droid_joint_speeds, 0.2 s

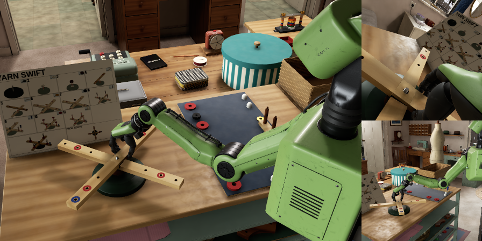R joints 39 -9 69 -71 -9, 683 -53 79, 1 3 -100, 97 23 1, 30, tips 16 25 124, 24 69 125, 7 69 126, -10 43 56. Torso joints 768. Base. Camera -59 593 947, 49 -63 -60, -79 -62 1

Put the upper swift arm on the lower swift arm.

[0.02, -0.01, 0.06, -0.09, -0.09, 0.84, 0.000, 0.000, 0.000, 0.000, 0.000, 0.000, -0.002, 0.005, 0.005, 0.000, 0.000, 0.000, 0.000, 0.000, 0.000, 0.00]
